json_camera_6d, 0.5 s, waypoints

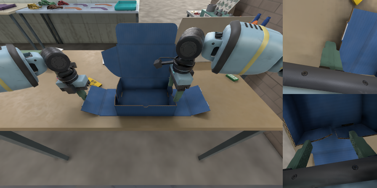R 141 -13 473, 0 64 77, -8 -77 63, 78. L -276 17 529, 9 66 75, 100 -6 -7, 0. Base. Head 0 49. Camera 1254, 0 -66 -75
{"right": {"position": [0.141, -0.013, 0.473], "rotation": [-0.997, 0.059, -0.055, -0.080, -0.769, 0.634], "gripper": 0.078}, "left": {"position": [-0.276, 0.017, 0.529], "rotation": [0.006, -0.753, 0.658, 0.996, -0.056, -0.074], "gripper": 0.000}, "base": [0.000, 0.000, 0.000], "head": [-0.002, 0.851]}

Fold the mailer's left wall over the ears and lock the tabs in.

{"right": {"position": [0.141, -0.003, 0.483], "rotation": [-0.997, 0.056, -0.051, -0.076, -0.772, 0.631], "gripper": 0.080}, "left": {"position": [-0.247, 0.005, 0.516], "rotation": [0.009, -0.752, 0.660, 0.952, -0.196, -0.236], "gripper": 0.000}, "base": [0.000, 0.000, 0.000], "head": [-0.001, 0.850]}
